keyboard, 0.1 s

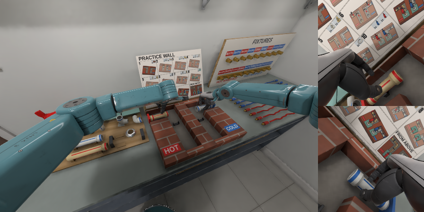R 285 471 501, 5 100 2, -35 0 94, 11, tips 17 28 124, 16 63 125, 7 45 63. L 9 423 428, -2 100 0, 33 1 -94, 16, tips 15 -25 124, 15 -69 125, 7 -43 74. Base. Head 0 43. Camera 510, 0 68 73, 100 0 0

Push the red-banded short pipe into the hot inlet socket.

R> a4 s1 x11
